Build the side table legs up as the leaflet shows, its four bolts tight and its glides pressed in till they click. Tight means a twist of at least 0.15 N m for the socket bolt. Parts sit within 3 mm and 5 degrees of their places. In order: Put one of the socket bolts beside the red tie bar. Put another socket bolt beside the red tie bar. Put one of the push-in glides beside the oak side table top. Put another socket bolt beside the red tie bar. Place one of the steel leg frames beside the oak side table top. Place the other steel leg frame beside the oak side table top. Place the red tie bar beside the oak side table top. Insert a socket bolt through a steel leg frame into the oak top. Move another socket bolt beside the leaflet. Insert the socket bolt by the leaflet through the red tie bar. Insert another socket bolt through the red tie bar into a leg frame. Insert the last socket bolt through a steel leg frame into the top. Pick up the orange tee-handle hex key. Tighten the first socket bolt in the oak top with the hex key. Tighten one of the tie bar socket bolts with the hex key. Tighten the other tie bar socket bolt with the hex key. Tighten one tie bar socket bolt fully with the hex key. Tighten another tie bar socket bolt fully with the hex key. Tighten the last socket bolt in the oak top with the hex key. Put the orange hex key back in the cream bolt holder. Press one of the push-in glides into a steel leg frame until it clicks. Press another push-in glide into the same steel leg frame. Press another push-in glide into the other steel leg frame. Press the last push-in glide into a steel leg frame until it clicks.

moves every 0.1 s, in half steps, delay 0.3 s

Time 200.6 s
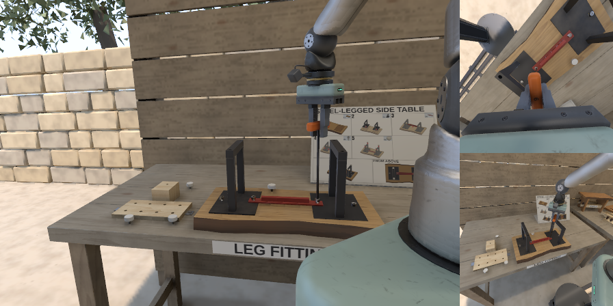C513 R556534434500600500450500587019e584423366

R500500500501604498500
R502500501503604499500e482496495
R503500499503604499500
R502500501503604499500
R500500500501602498500
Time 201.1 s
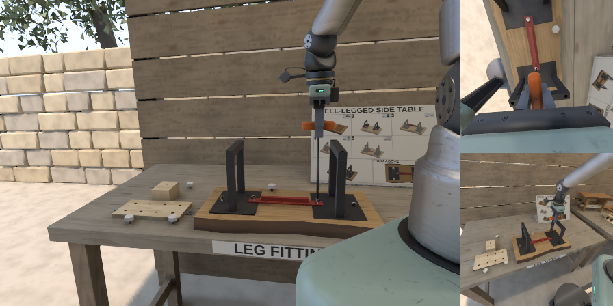C513 R556534434500600500546500589019e577422365

R500500500501602498500
R500500500501604498500
R500500500501604498500
R500500500503604499500
R501500498503604499500
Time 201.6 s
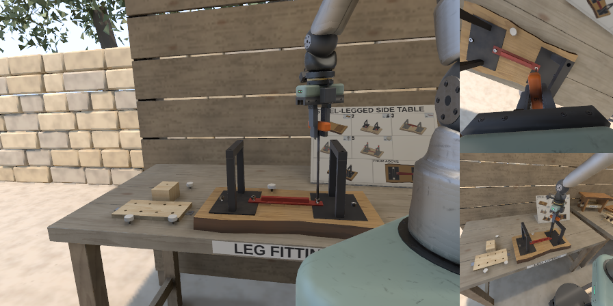C513 R556534434500600500600500509019e571421364

R500500500501602498500
R500500500501604498500
R500502500503604499500
R500502500503604499500e489502499
R501502503501604498500
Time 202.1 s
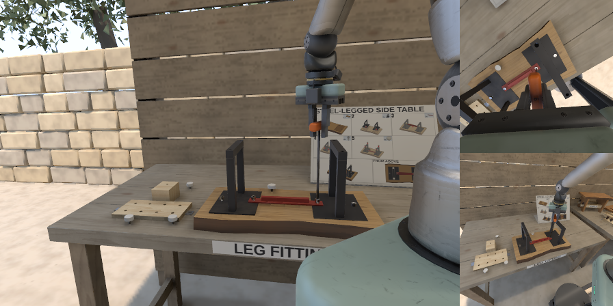C513 R556535434501600500561499421019e565420363

R502502501500604500500
R500502500503602499500
R500502500501602498500
R499502502501604498500
R500502500501604498500
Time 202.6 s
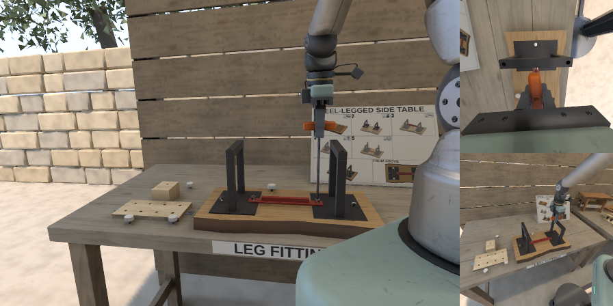C513 R556535434500600500467500406019e561421363

R502502501503604499500
R502502501503596499500
R501502503501558498500
R499502502501518498500
hold
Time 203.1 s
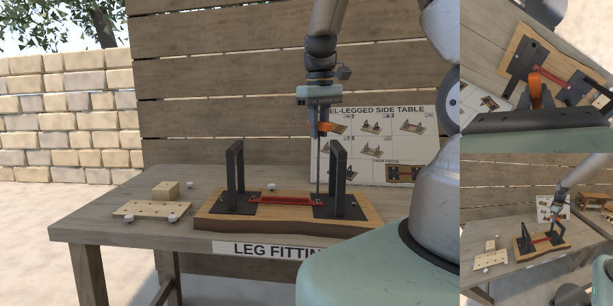C513 R556535434500600500403500476019e555421362

hold
R502494501
R499488502500492500500
R499488502500454500500
R500494500500414500500
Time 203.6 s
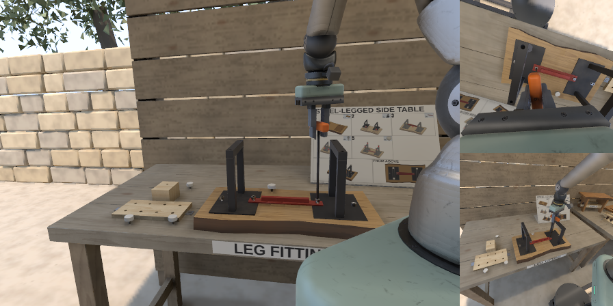C513 R556534434501600500401501484019e554421362

R501498498500398500500
R499498497500396500500
R498498499500396500500
R500498500497394501500
R500500500497394501500e525500504
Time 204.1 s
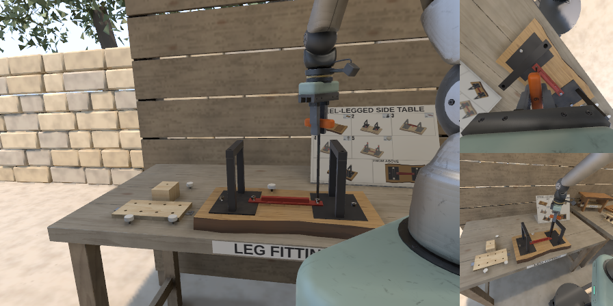C513 R556533434501600500439501421019e558420361

R500500500500396500500
R501498498500396500500
R501498498500394500500
R502500501499394502500
R501500498498394499500
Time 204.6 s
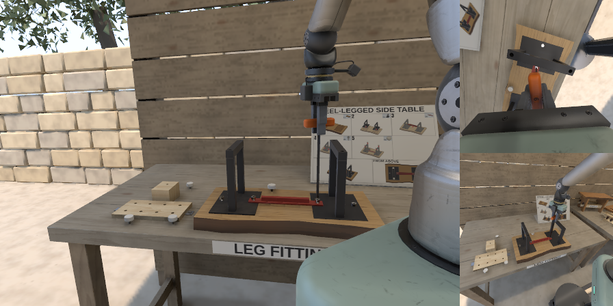C513 R556532434501600500535500406019e564420361

R500500500498394499500
R500498500500394500500
R502498501500396500500
R502498501500396500500
R500500500498394499500e525502504
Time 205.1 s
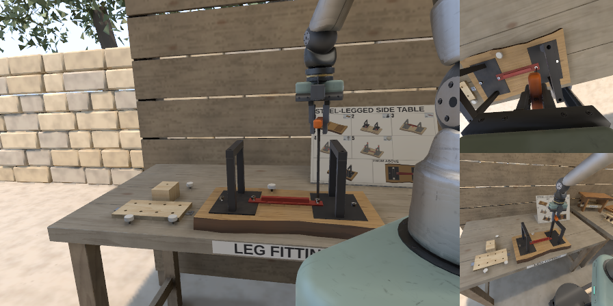C513 R556532434500600500598500481019e568420362

R502500501498394499500
R502498501499394502500
R499498502499394502500
R499500502500394500500
R499500502500396500500
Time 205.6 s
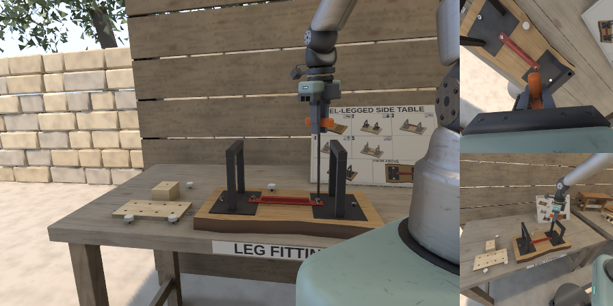C513 R556532434500600500568500574019e574421363

R500500500500396500500
R500498500500394500500
R500498500500394500500
R499500502500402500500e528506506
R500504500500440500500
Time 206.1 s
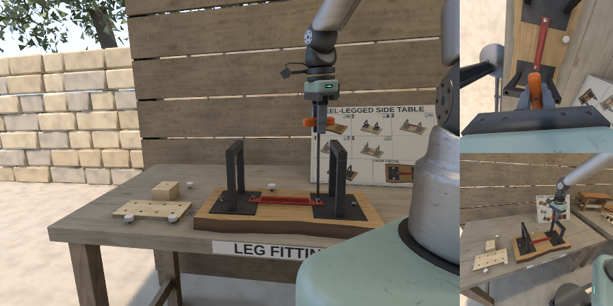C513 R556532434501600500473500596019e580422364

R500506500
R498504499500498500500
hold
hold
hold
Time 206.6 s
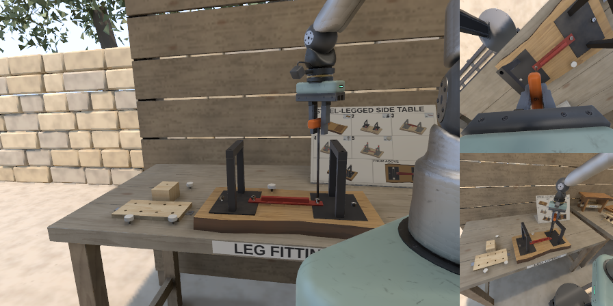C513 R556533435501600500432500573019e584423365

hold
R498500499
R496502498
R498506499
R500508500
R500506500
R500504500500506500500
R500502500500544500500
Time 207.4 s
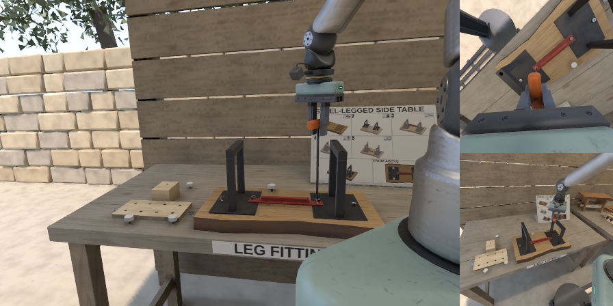C513 R556534434501600500432501573019e583423366

R502500501502586501500
R500500500502602501500
R500500500500604500500
R500500500500606500500
R500500500500606500500
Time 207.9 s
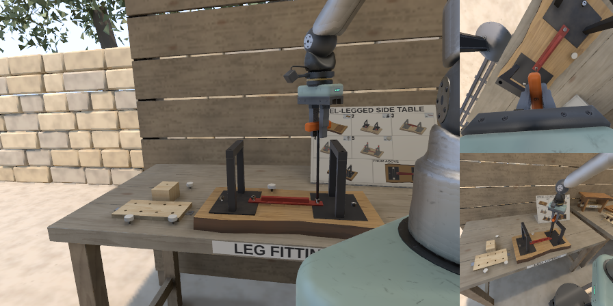C513 R556535434500600500470500595019e579422365

R501500498500606500500
R500500500500606500500
R500500500500606500500
R500500500500604500500
R499500497500604500500
